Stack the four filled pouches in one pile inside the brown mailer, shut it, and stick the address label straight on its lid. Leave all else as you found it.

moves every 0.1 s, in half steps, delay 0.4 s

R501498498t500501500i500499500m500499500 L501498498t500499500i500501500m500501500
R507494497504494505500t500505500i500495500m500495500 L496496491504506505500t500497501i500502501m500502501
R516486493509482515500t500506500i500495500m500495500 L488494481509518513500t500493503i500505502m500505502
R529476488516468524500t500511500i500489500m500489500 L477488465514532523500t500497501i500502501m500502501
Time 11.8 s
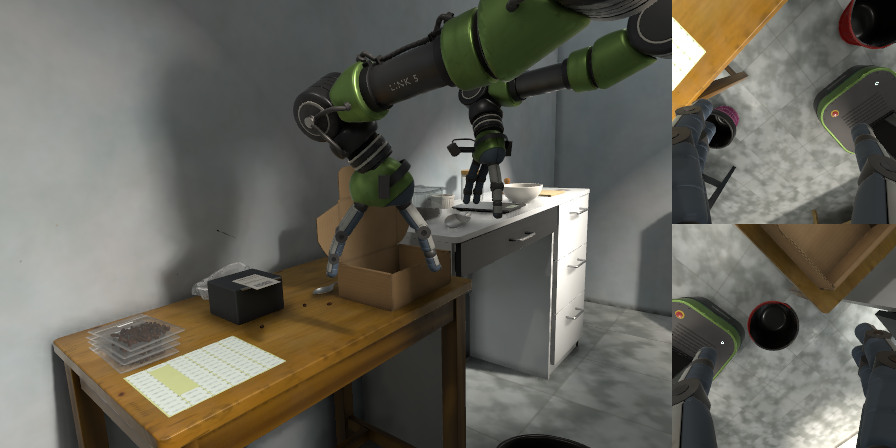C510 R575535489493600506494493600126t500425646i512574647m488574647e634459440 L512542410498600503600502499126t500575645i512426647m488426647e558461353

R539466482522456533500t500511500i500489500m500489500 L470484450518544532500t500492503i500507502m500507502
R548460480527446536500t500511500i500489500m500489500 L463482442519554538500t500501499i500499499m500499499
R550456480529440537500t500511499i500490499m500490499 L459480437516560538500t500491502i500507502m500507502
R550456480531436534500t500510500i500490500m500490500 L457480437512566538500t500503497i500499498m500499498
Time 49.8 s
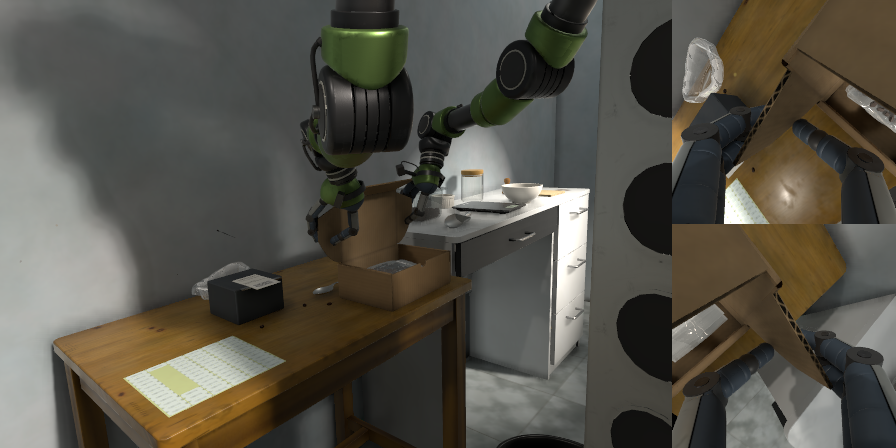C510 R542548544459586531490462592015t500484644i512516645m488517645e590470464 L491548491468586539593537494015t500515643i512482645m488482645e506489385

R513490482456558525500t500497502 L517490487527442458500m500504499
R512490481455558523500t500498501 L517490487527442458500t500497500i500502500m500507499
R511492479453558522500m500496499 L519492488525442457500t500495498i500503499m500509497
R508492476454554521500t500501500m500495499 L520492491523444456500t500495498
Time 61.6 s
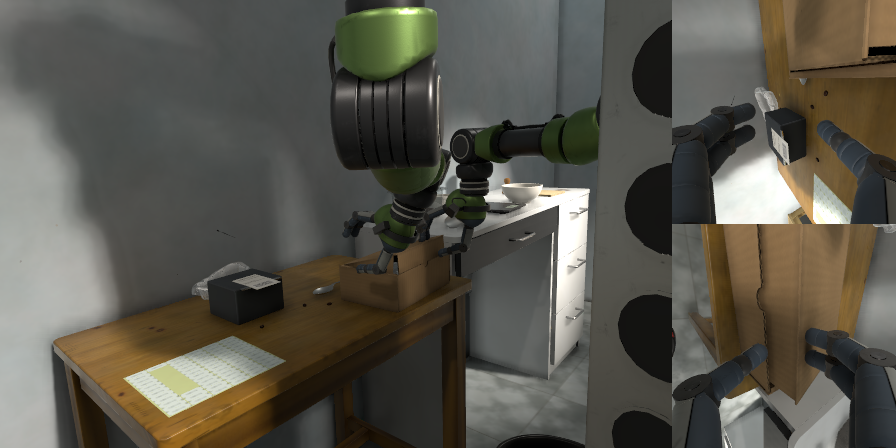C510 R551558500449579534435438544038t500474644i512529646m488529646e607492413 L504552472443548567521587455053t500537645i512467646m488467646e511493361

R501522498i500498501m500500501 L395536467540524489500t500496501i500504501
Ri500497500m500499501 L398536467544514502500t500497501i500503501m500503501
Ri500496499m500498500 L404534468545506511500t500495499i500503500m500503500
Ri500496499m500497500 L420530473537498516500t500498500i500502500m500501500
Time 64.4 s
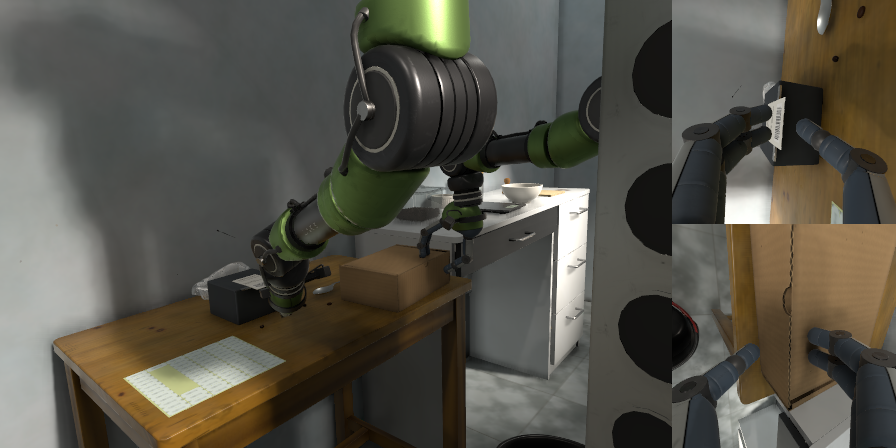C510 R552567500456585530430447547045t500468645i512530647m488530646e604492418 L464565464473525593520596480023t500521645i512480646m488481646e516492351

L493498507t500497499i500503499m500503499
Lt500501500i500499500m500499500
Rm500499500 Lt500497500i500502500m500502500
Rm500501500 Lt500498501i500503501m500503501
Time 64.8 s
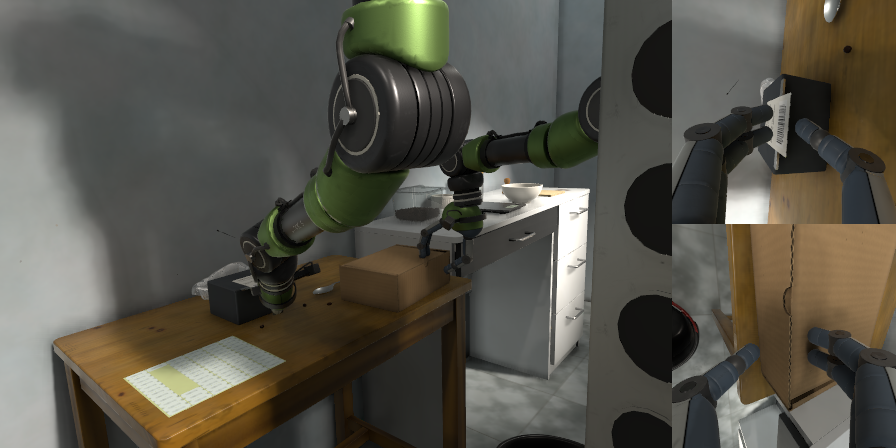C510 R552567500456585530429447547045t500468645i512531647m488530646e604492417 L459566468473527592522595479019t500519645i512482646m488483646e512493356

Lt500497501
Lt500497500i500504500m500504500
Lt500496500i500505500m500505500
Lt500496500i500505500m500505500
Lt500496500i500505500m500505500
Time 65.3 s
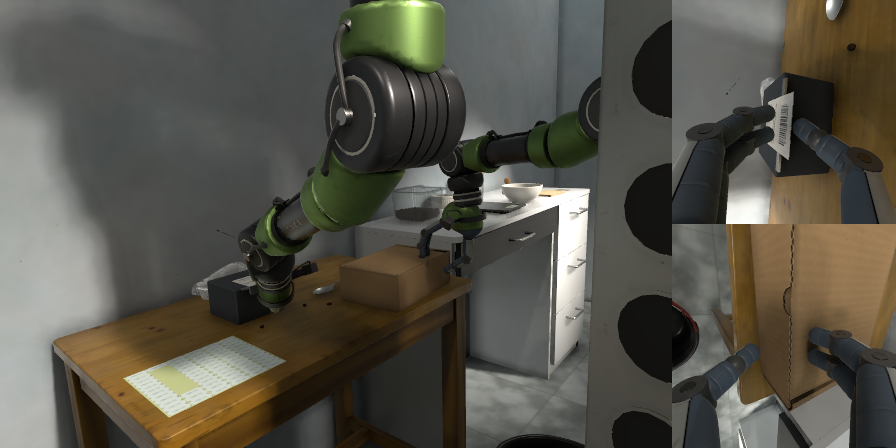C510 R552567500456585530429447547045t500468645i512531647m488530646e604492417 L459566469473527592522595478015t500517645i512484646m488485646e512493358

Lt500496500i500505500m500505500
Lt500496500i500505500m500505500
Lt500496500i500505500m500501500
Lt500497500i500501500m500502499
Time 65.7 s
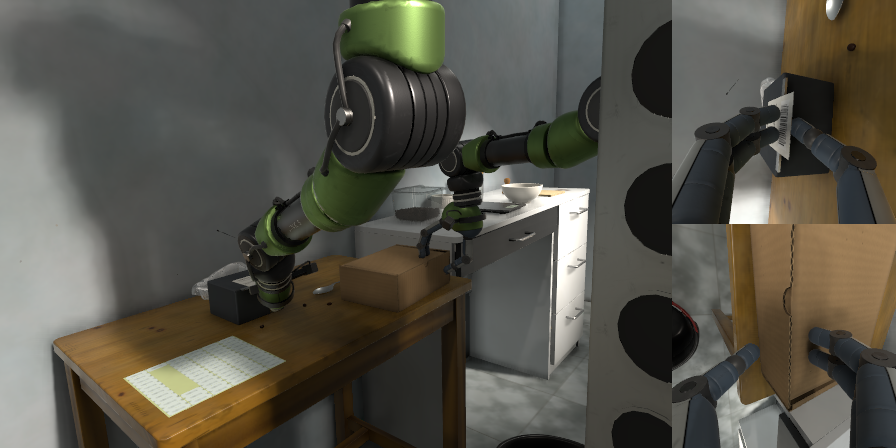C510 R552567500456585530429447547046t500468645i512531647m488531646e604492418 L459566469473527592522595478005t500512645i512489647m488490647e512493358

Lt500497499i500502499m500505498
Lt500494497i500505497m500508497
Lt500492496i500507496m500509496
Lt500493496i500506497
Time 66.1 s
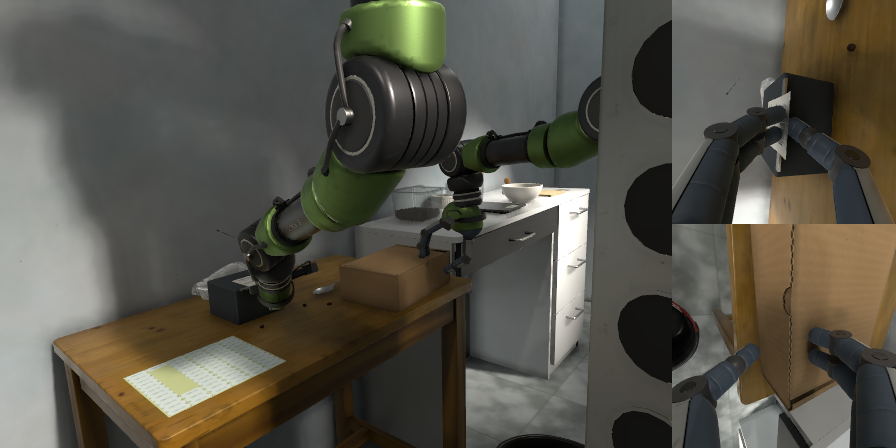C510 R552567500456585530429447547046t500468645i512531647m488531646e604492418 L459566469473527592522595478000t500509646i512494647m488492648e512493357

hold
hold
hold
R505472496 L507488493
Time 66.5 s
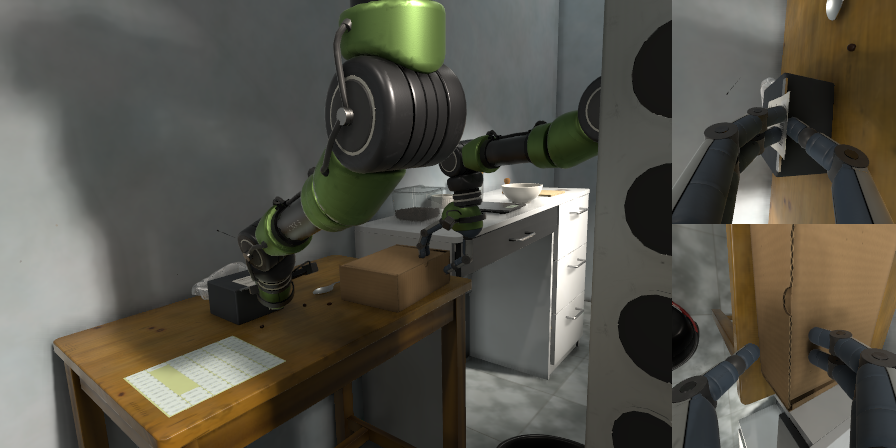C510 R552567500456585530429447547046t500468645i512531647m488531646e604492418 L459566469473527592522595478000t500508645i512494646m488492647e512493358

R508444495t500504500i500495499m500496500 L513474487
R508416505500496500500m500495500 L520456479503500502500m500507497
R505406518502490501500t500505500i500495500 L528438475507500507500
R497424531501476503500t500504500i500496500m500495500 L542426486
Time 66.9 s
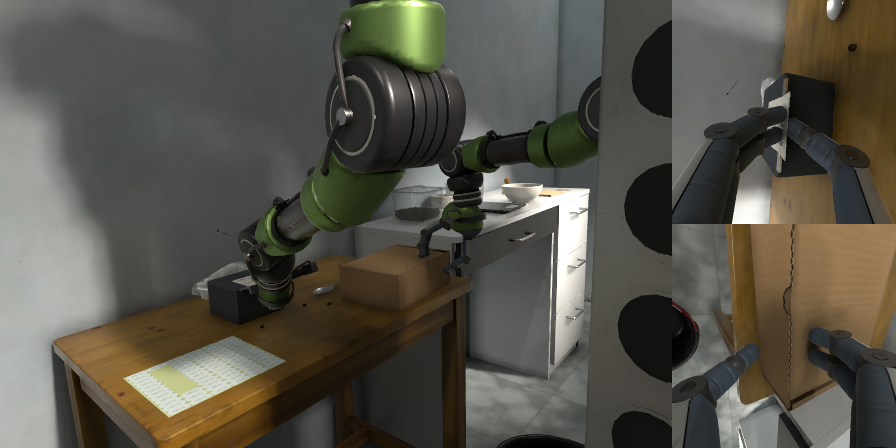C510 R552567500456585530429447547046t500468645i512531647m488531646e604492418 L459566469473527592522595478000t500508645i512495646m488493647e512493358

R489450540501464503500t500504500i500496500m500495500 L560424502506498506500
R482474548500454504500t500504500i500495500m500495500 L585428527502498501500
R478486550500450504500t500504500m500495500 L604434549498498496500
R475490551500450504500t500504500i500496500m500495500 L618442560495498492500
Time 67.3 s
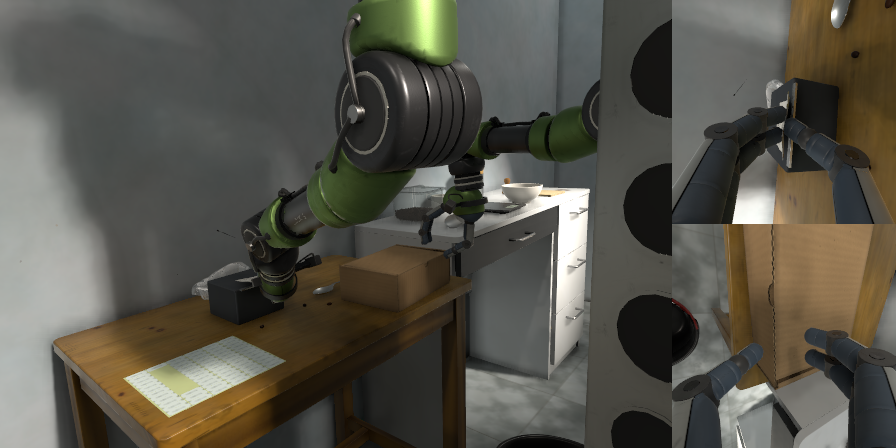C510 R553556500456585529429447546038t500472645i512527646m488527646e605492416 L461560467472526592521596479000t500507644i512495646m488494646e515492352

R474490550501450503500t500504500i500495500m500495500 L625448564494496491500
R473490551502450504500t500504500m500495500 L628458566494496491500
R474490550502450504500t500504500i500496500m500495500 L630468567492496490500
R473490551502450504500t500504500i500495500m500495500 L632480568492496490500
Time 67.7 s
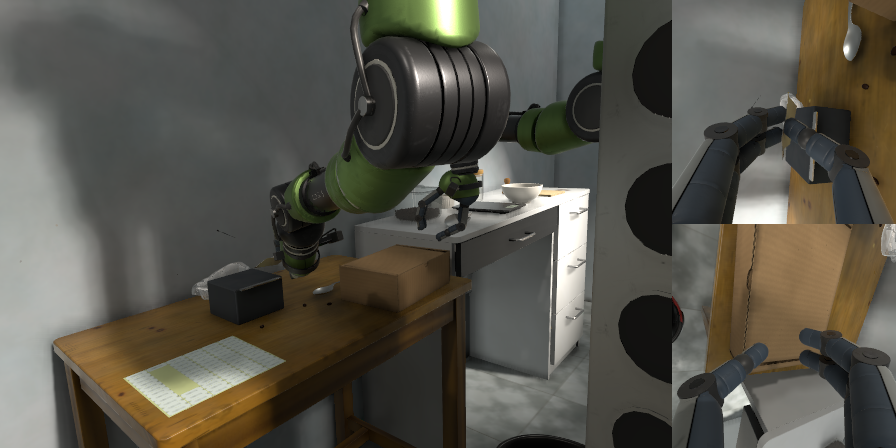C510 R550550507449584518421445529028t500477645i512522646m488521646e602491424 L473549469471525592520596481000t500507644i512495646m488494646e516491345

R474490550501450503500t500504500m500495500 L632492568492496490500
R474490550501450503500t500504500i500495500m500495500 L632504568492498490500
R476490546501454503500t500504500i500495500m500495500 L632512568492498490500
R480492539501462503500t500504500i500495500m500495500 L628520563492498490500
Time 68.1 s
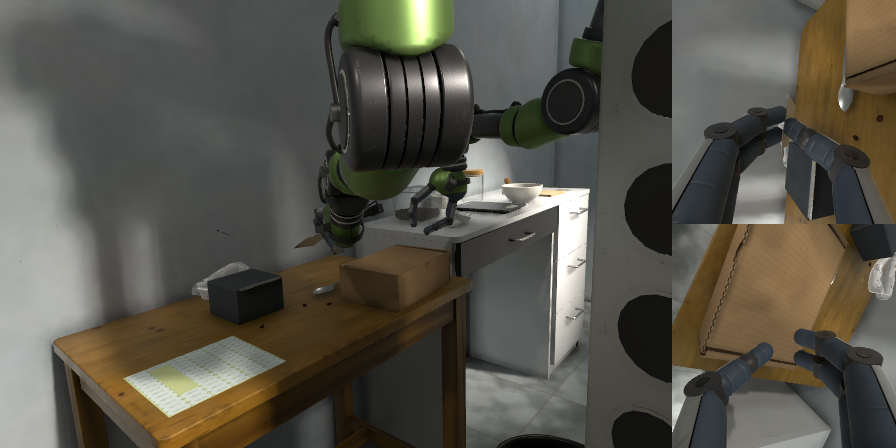C510 R545549515444583503418444506018t500482645i512517646m488515646e597487436 L493542480470530591525594477000t500507644i512495646m488494646e511492349

R485492528501470503500t500504500i500495500m500495500 L618528560492498490500
R490494515t500504500i500495500m500496500 L593540544494498491500
R496496507502490501500t500504500i500495500m500497500 L565550529493500493500
Rt500504500 L539554510494500494500
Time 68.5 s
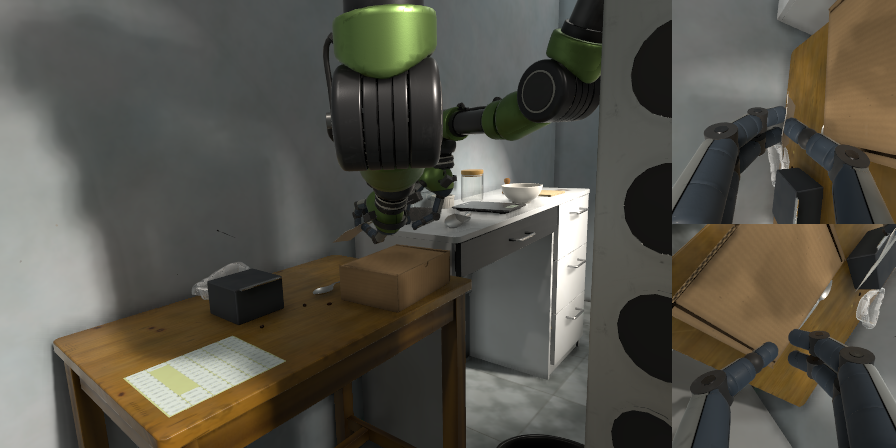C510 R541548523443582487420442484007t500486645i512512646m488510647e592481448 L514542492470535589530592474000t500507644i512495646m488494646e511493362

Rt500502499i500498499m500497499 L524550496494500491500
Rt500512494i500491495m500490495 L516542489492500490500
Rt500521487i500482490m500482490 L513532487490500486500
Rt500523485i500481490m500481489 L513526487488500485500
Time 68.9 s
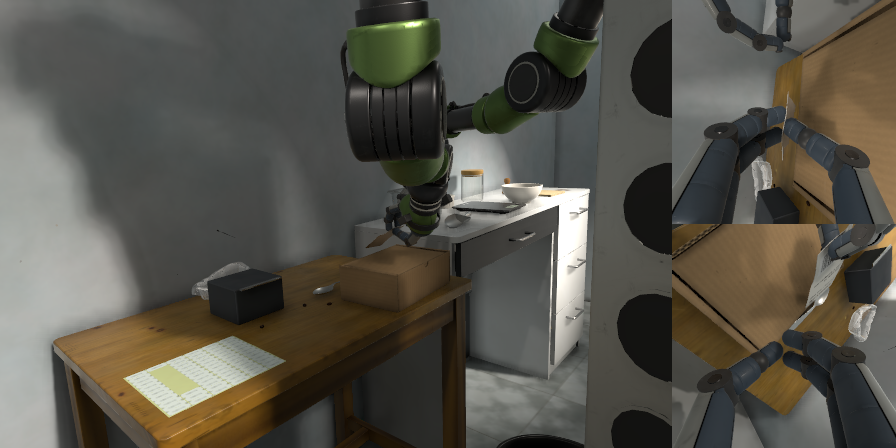C510 R539547527445581480424441473000t500492645i512506647m488505647e590477454 L531550500470541586535589470000t500507644i512495646m488494646e516491377

Rt500516491i500487494m500486493 L512520489486502484500
Rt500508496i500494497m500493496 L508512491
Rt500502499i500499499m500498499
Rt500496501i500503501m500502501 L500500496498500496500
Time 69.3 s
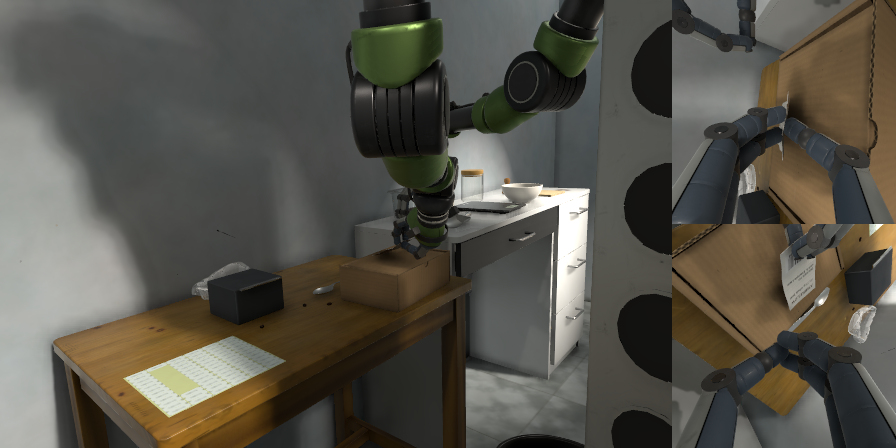C510 R539547527445581480424441473000t500496643i512502645m488501645e590477454 L534556499472545585539586467000t500507644i512495646m488494646e517490379

Rt500497501
hold
hold
R484508480500490500500 L499494502506496506500
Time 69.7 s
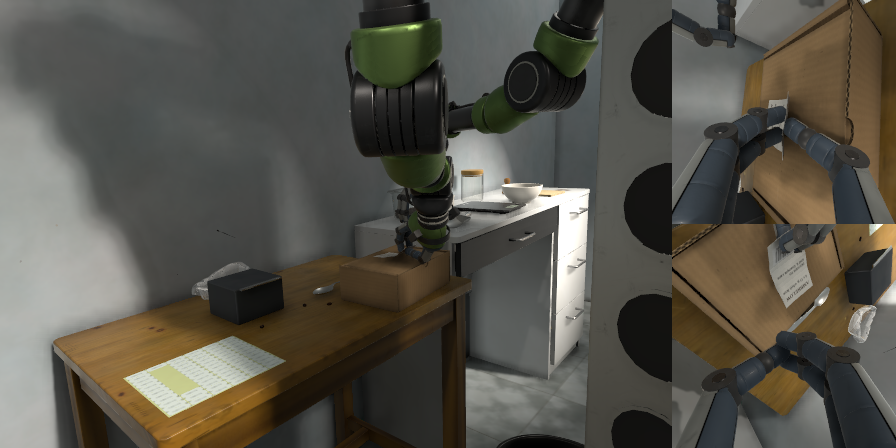C510 R539547527445581480424441473000t500497643i512502645m488502645e590477454 L535559498476552582544581462000t500507644i512495646m488494646e517490380

R468518464500480500500 L497490505508492510500t500495498i500507497
R451530446500470500500 L500490504508488510500
R445536437500466500500 L502494501504488505500
R444538434500466500500 L504502498498492496500
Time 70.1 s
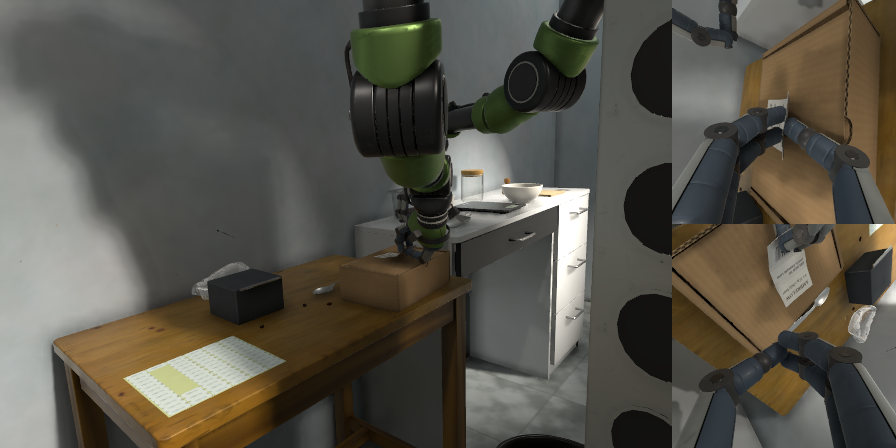C510 R539547527445581480424441473000t500494643i512503645m488502646e590477454 L535559498476552582545581462000t500507644i512495646m488494646e517490380

R448538437500468500500i500500501 L506506494494496491500
R458538443500478500500 L506506494494498491500
R468540449i500499500
R481538462
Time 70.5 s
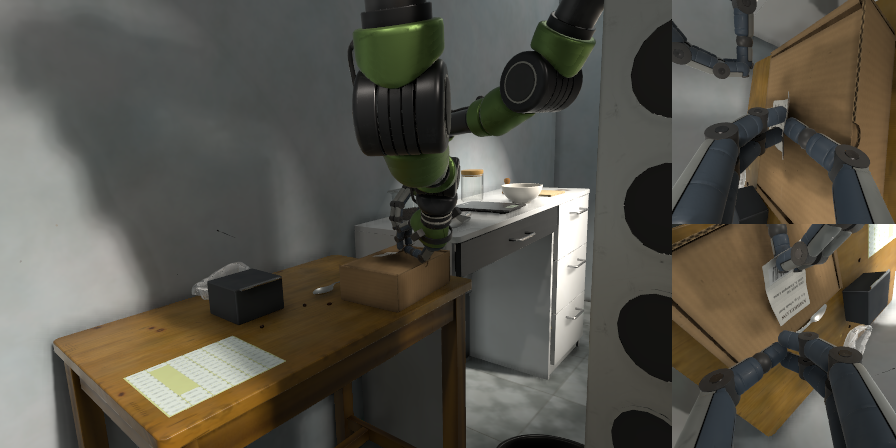C510 R533551520448581473428441463000t500494643i512504645m488502646e587477453 L535558499470548582543584467000t500508644i512495646m488494646e518490380

R490536475
R496534488
R499530494
R499522497
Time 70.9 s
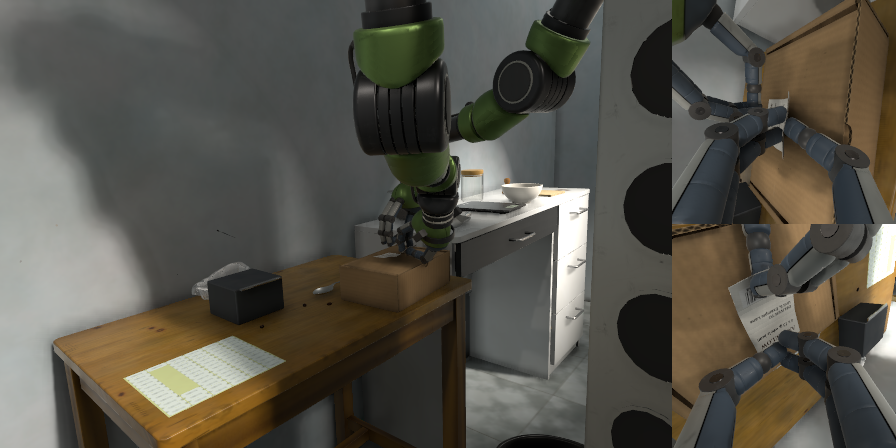C510 R526557511452581466434441453000t500494643i512503646m488502646e584478451 L536559498470552580547581465000t500508644i512495646m488494646e518490381

Rt500508497i500491496m500491496
R499514494500500500500t500506498
Rt500501501i500494498m500493498
Rt500498502i500497499m500495499
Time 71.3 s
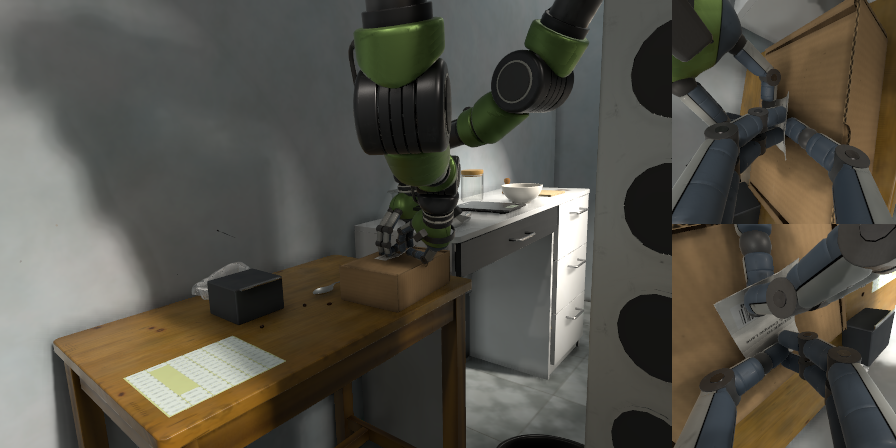C510 R525562508452581466434441453000t500496642i512504646m488503646e583477450 L536559498470552580547581465000t500508644i512495646m488494646e518490381

hold
Lt500495498i500505498m500504498
Lt500498499i500502499m500502499
Lt500501500i500499500m500499500
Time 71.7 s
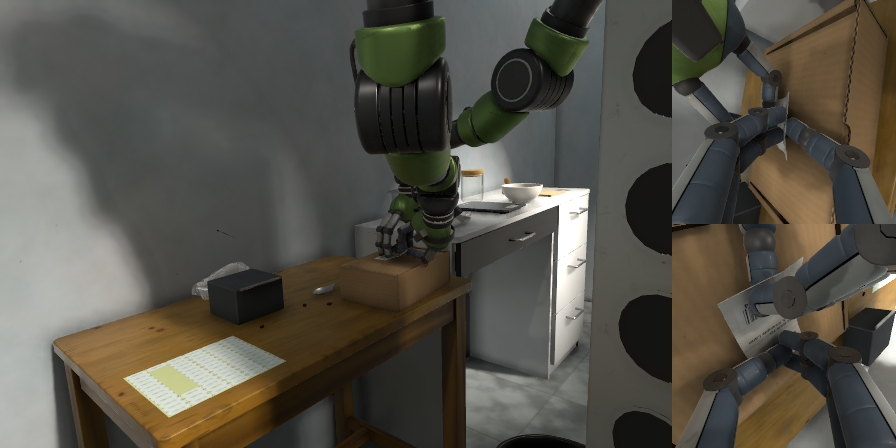C510 R525563509452581466435441452000t500499642i512504646m488504646e583477451 L536559498470552580547581465000t500508645i512495646m488494646e518490382

Lt500502500i500498500m500498500
Lt500503500i500497500m500497500
Lt500504500i500495500m500495500
Lt500506500i500493500m500494500
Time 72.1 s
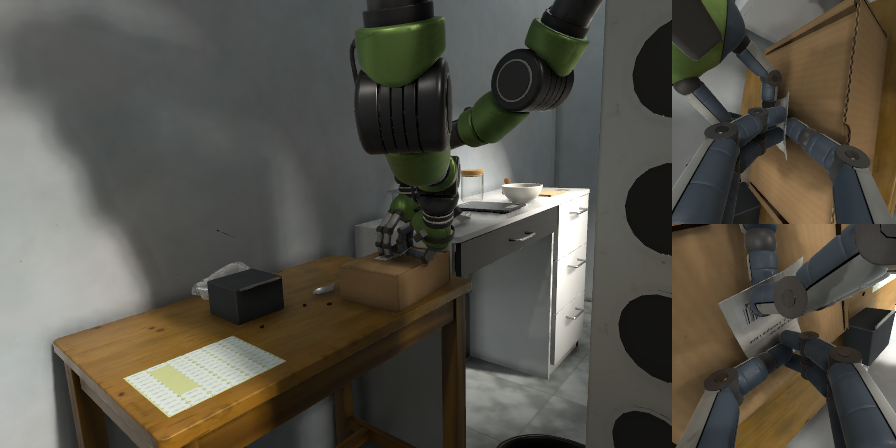C510 R525563509452581466435441452000t500499642i512505646m488505646e583477451 L536559498470552580547581465000t500508645i512495646m488494646e518490381

Lt500507500m500495500
Lt500506500
hold
Lt500502500m500499500
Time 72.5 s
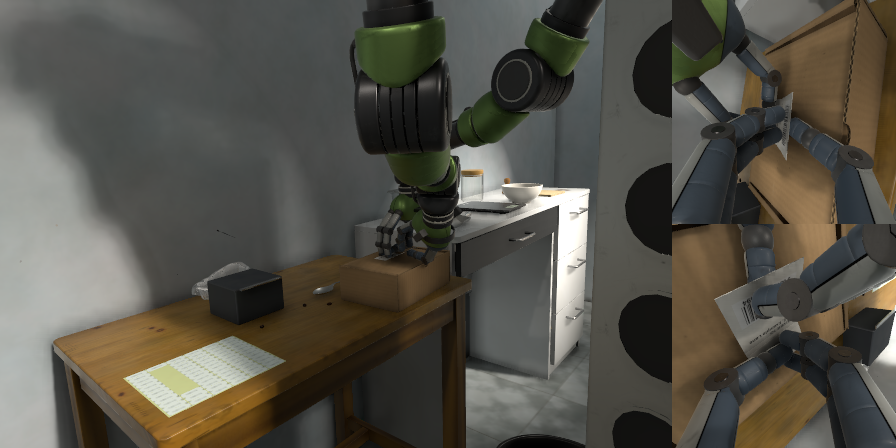C510 R525563509452581466435441452000t500499642i512505646m488505646e583477451 L536559498470552580547581465003t500512645i512492646m488491646e518490381

hold
L502498497
Lt500500501
L503498495t500499500
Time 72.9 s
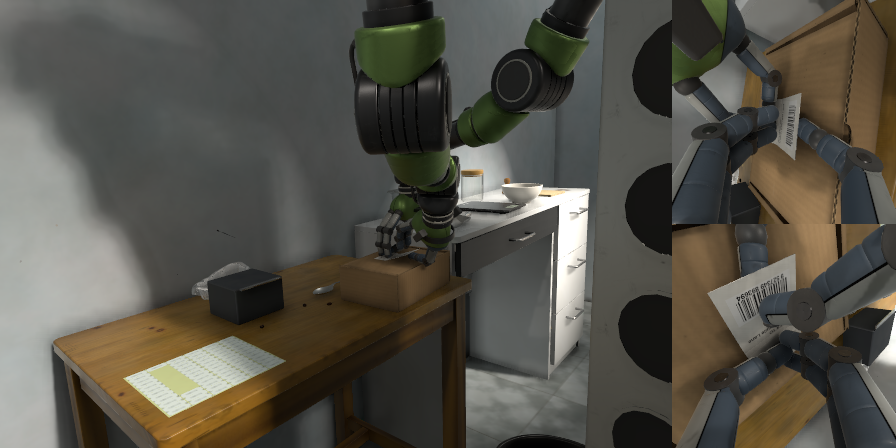C510 R525563509452581466435441452000t500499642i512505646m488505646e583477451 L536559498470552580547581465015t500519645i512487646m488486646e518490382

L505498496t500498500
L505498496t500498500
hold
L505496496t500499500i500499501
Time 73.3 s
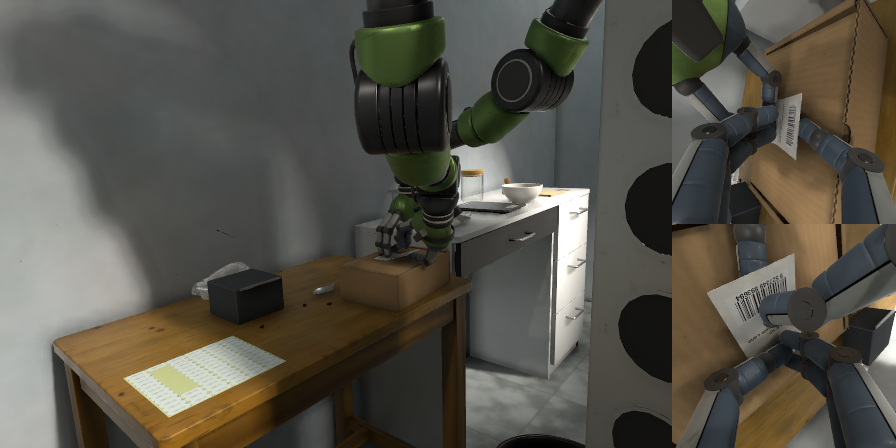C510 R525563509452581466435441452000t500499642i512505646m488505646e583477451 L536559498470552580547581465016t500519645i512486646m488486646e518490381

hold
L505496496t500499499
hold
L506498494
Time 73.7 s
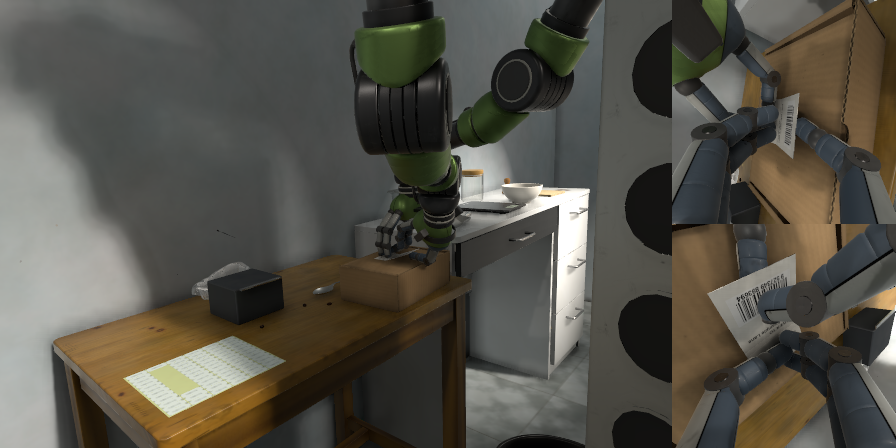C510 R525563509452581466435441452000t500499642i512505646m488505646e583477451 L536559498470552580547581465014t500518646i512486646m488486646e518490381

hold
L506498494
hold
Lt500499499
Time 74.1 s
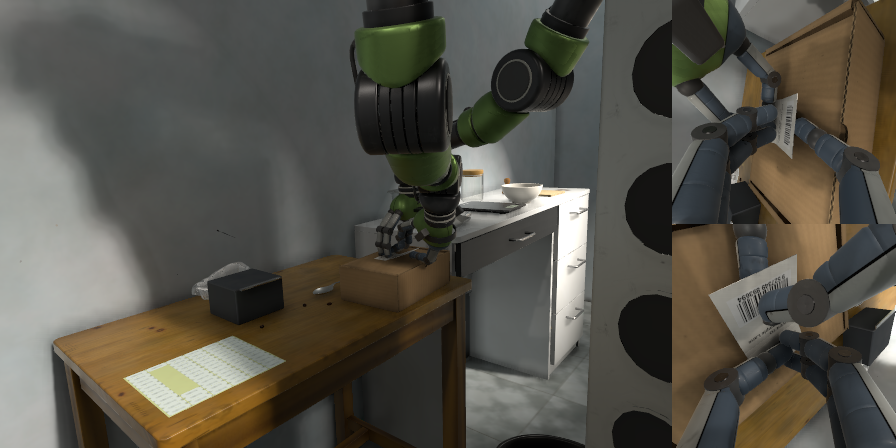C510 R525563509452581466435441452000t500499642i512505646m488505646e583477451 L536558498470552580547581465014t500517646i512485647m488486646e518490381

hold
Lt500499500
L498500499
hold
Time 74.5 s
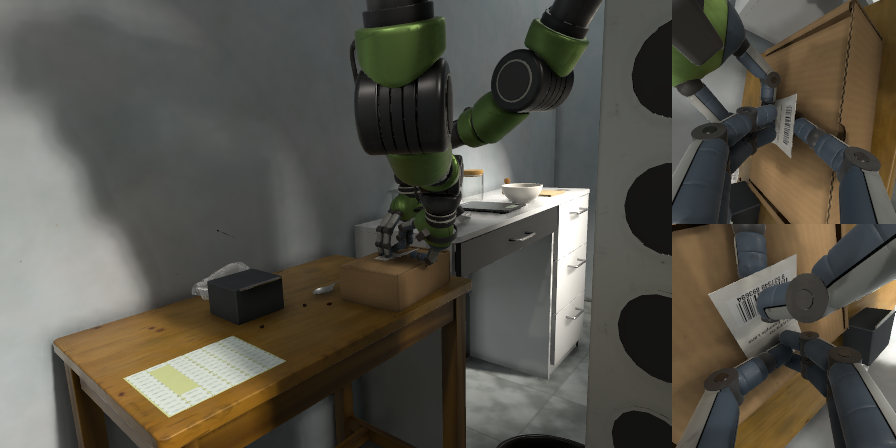C510 R525563509452581466435441452000t500499642i512505646m488505646e583477451 L537558497470552580547581465014t500517646i512485647m488486646e518490381

L503498492
L511496479499502497500
L503494462495504492500
L476492445490508486500
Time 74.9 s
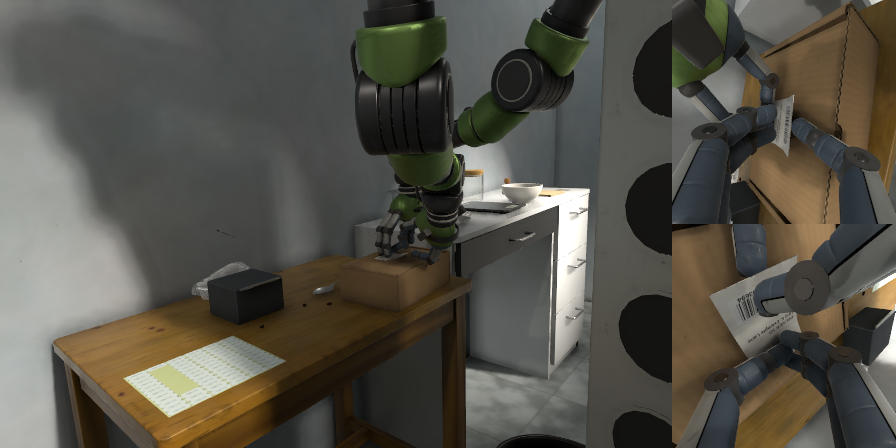C510 R525563509452581466435441452000t500499642i512505646m488505646e583477451 L538558497470552580547581465013t500516645i512485647m488486646e518490381

L448492437487512483500
L429496437487512480500
L428504445489510484500
L436512460
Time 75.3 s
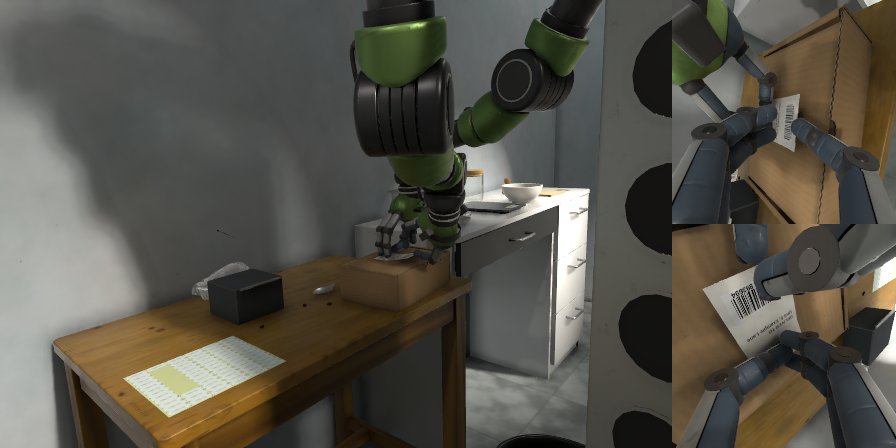C510 R525563509452581466435441452000t500499642i512505646m488505646e583477451 L539558494471553580548580464013t500515645i512485647m488486646e517490378

L450522474
L468530487
R507512488 L484530495
R527508476 L495522497500500500500
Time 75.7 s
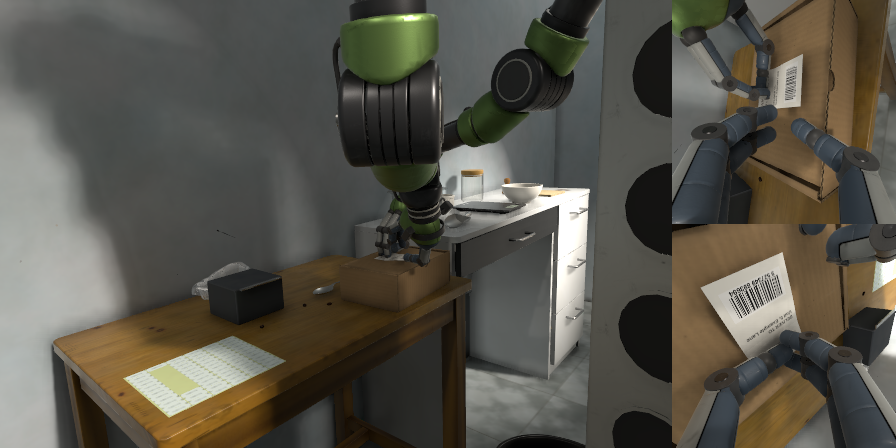C510 R525563509452581466435441452000t500499642i512505646m488505646e583477451 L530557485482561577553572456013t500515645i512485647m488486646e512492367

R545506462 L497514498
R560506450 Lt500505502
R557508443 Lt500506503
R544508440 Lt500507503
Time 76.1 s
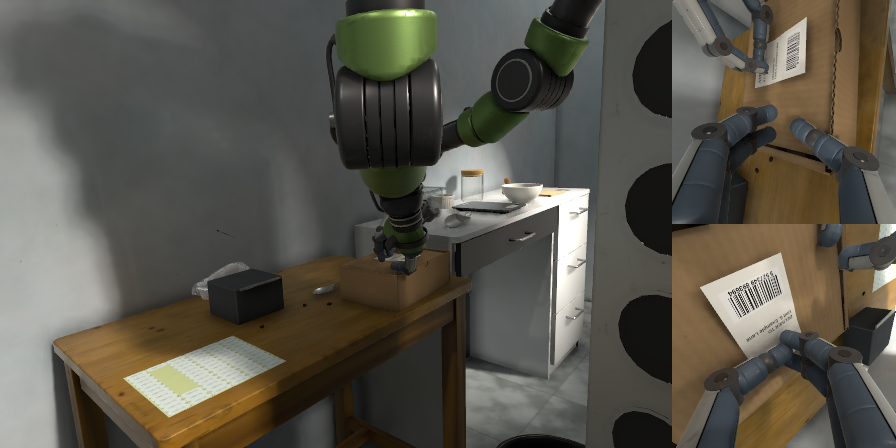C510 R525563509451581466435441452000t500499642i512505646m488505646e583477451 L523561482484562577554571454011t500513644i512485647m488486646e511492364

R518508448 Lt500509503
R489506465 Lt500510503
R462504488 Lt500511503
R448504512 Lt500512504
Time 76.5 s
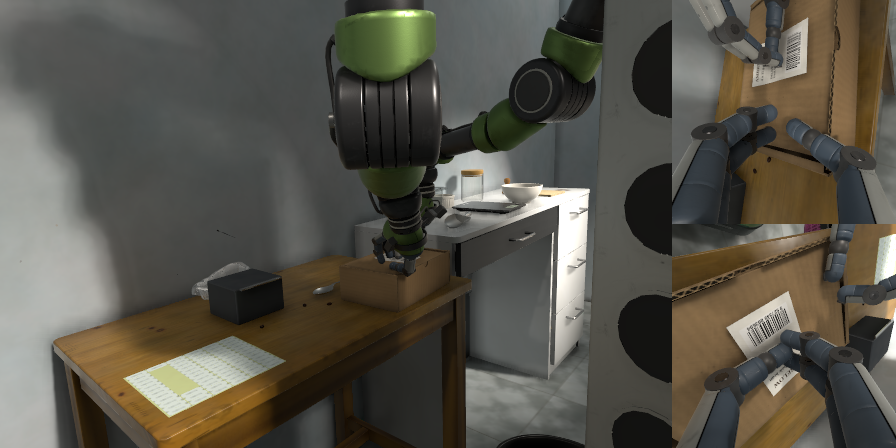C510 R532563503452581466435441453000t500499642i512505647m488504647e589483442 L523561482484562577555570454008t500511644i512485647m488486646e511492364

R439504533 Lt500512504
R436504545 Lt500513504
R449504551 Lt500514504
R475504555
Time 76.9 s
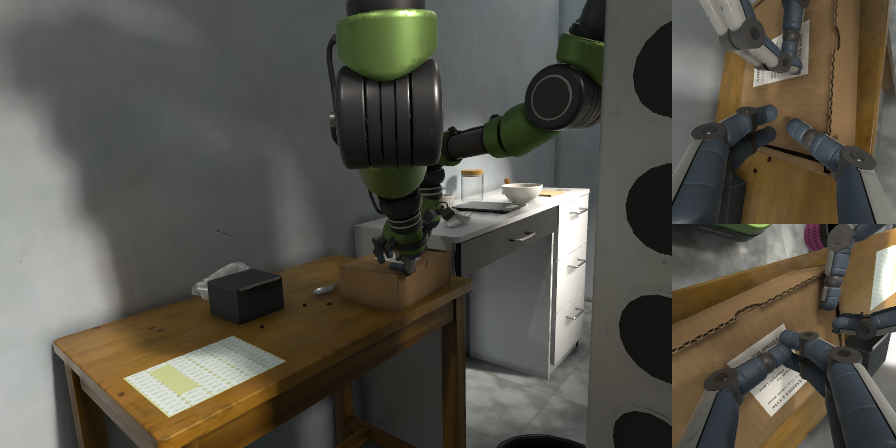C510 R531563497452581466434441453000t500498642i512504646m488504646e590485439 L523561482484562577555570454009t500511644i512485647m488486646e511492364

R504506557 Lt500515504
R529506559 Lt500516504
R546506543
R555506511 Lt500517505
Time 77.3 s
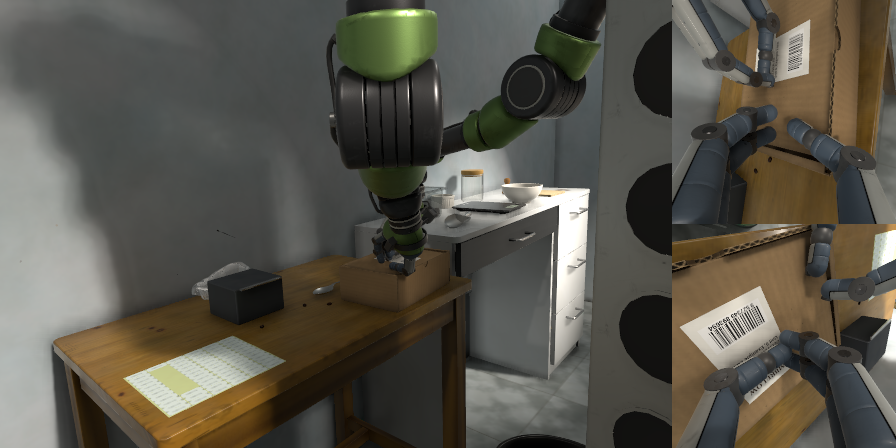C510 R523563503452581466435441453000t500499642i512504646m488504647e584480446 L523561482484562577554570455009t500512644i512485647m488486646e511492364

R563506478t500498501 Lt500517505
R565508456 Lt500518505
R563508448 Lt500518505
R558508449m500494498 Lt500519505
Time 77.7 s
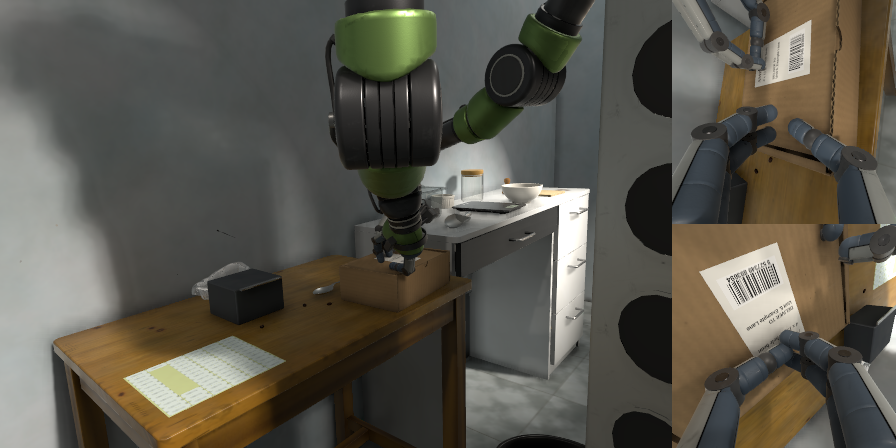C510 R525563512452581466435441453000t500499642i512505647m488505647e581474455 L523561482484562577554571455010t500513644i512485647m488486646e511492364

R551498456 L499506497
R540476471 L499488497t500519505
R536458487498504499500 L500472493498502503500t500519504
R540444499500512500500t500501500i500496498m500496498 L502462489494508506500t500518503
